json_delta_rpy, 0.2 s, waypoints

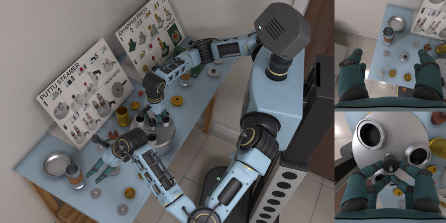R 459 13 884, 0 0 -100, 92 -40 0, 24, tips 19 -19 130, 19 21 131, -19 6 130, -19 -3 130. L 554 322 1012, 58 -2 -82, -4 -100 0, 112, tips 19 66 131, 19 -66 131, -19 -66 131, -19 66 131. Base. Camera 187 820 2022, 16 -59 -79, -96 -26 0

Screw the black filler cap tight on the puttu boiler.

{"right": {"position": {"x": -8.1, "y": 11.0, "z": 1.5}, "rotation": {"roll": -0.1, "pitch": 0.0, "yaw": -40.0}, "grip": 0.08, "thumb": {"thumb_x": 0.3, "thumb_y": 26.7, "thumb_z": -13.1}, "index": {"index_x": -1.0, "index_y": -39.5, "index_z": -22.9}, "middle": {"middle_x": 0.0, "middle_y": -36.8, "middle_z": -29.0}, "ring": {"ring_x": 0.0, "ring_y": 36.7, "ring_z": -30.9}}, "left": {"position": {"x": 0.2, "y": 0.5, "z": -0.3}, "thumb": {"thumb_x": 0.0, "thumb_y": 0.1, "thumb_z": 0.0}, "index": {"index_x": 0.0, "index_y": -0.1, "index_z": 0.0}, "middle": {"middle_x": 0.0, "middle_y": -0.1, "middle_z": 0.0}, "ring": {"ring_x": 0.0, "ring_y": 0.2, "ring_z": -0.1}}, "base": {"forward": 0.1, "left": 0.0, "turn_left": 0.0}}
